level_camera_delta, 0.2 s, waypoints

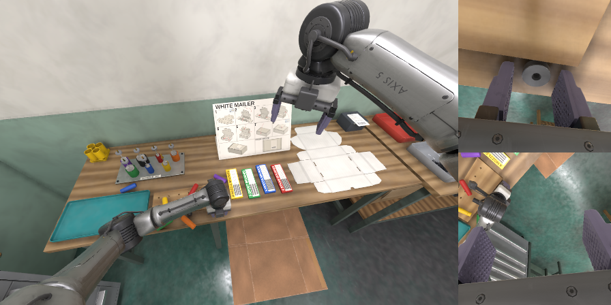R 161 249 313, 0 100 0, 91 0 -42, 94. L -44 721 275, -1 100 0, 98 1 17, 43. Camera 740, 0 76 65, 100 0 0

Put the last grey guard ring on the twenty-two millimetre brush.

R500500500 L500505501500499500463
